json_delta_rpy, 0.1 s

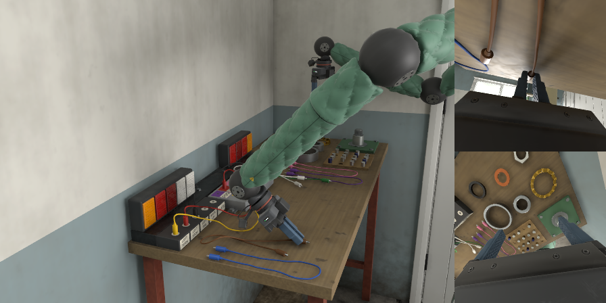R 887 5 255, 0 0 -100, 0 -100 0, 110. L 401 774 18, -61 -37 -70, 52 -86 0, 13. Camera -274 1626 604, 71 -64 -30, -67 -74 -3

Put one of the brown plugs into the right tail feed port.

{"left": {"position": {"x": 3.1, "y": -0.7, "z": 20.4}, "rotation": {"roll": 0.9, "pitch": -2.4, "yaw": -0.1}, "grip": 0.00}}
